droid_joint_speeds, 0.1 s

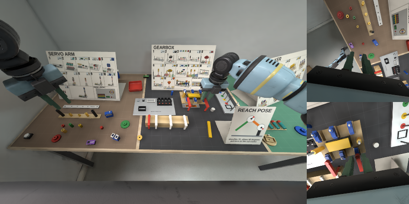R joints 107 44 -81 83 82 -91 -140, 582 -293 888, 1 0 -100, -3 -100 0, 24. L joints 118 66 -73 117 99 -105 -75, 431 327 1026, 0 -1 -100, 80 -60 1, 24. Torso joints 403. Base. Head 0 49. Camera 193 0 1305, 66 0 -76, 0 -100 0

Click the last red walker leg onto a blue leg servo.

[0.14, -0.02, 0.08, 0.09, 0.08, -0.20, 0.11, 0.78, 0.00, 0.00, 0.00, 0.00, 0.00, 0.00, 0.00, 0.78, 0.000, 0.000, 0.000, 0.00, 0.00, 0.00]
